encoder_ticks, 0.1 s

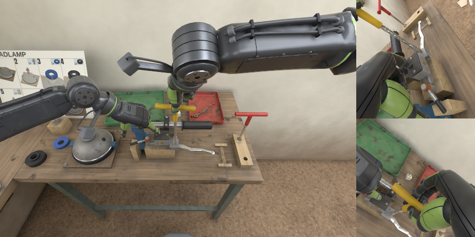R joints 113 22 -93 115 77 -83 93, 422 10 1047, -6 6 -100, 100 7 -6, 5, tips 18 42 121, 22 63 124, 4 62 122, -10 40 66, -21 39 59. L joints 76 54 -78 112 94 -57 -33, 439 127 918, 15 1 -99, -10 100 0, 72, tips 15 12 123, 15 -106 123, 7 -43 74, -10 -40 66, -21 -39 60. Torso joints 387. Base. Head 0 47. Camera 102 2 1355, 68 0 -73, 0 -100 0
3332,2294,986,3355,2929,1108,3103,5,18,42,121,22,63,124,4,62,122,-10,40,66,-21,39,59,2915,2660,1156,3322,3122,1398,1668,72,15,12,123,15,-106,123,7,-43,74,-10,-40,66,-21,-39,60,387,0,0,2048,2049,2582

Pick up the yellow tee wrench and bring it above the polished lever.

3338,2270,981,3345,2932,1072,3174,0,19,54,116,21,56,122,4,57,120,-10,40,66,-21,39,59,2914,2660,1156,3322,3122,1398,1667,72,15,12,123,15,-105,124,7,-43,74,-10,-40,66,-21,-39,60,387,0,0,2048,2049,2582
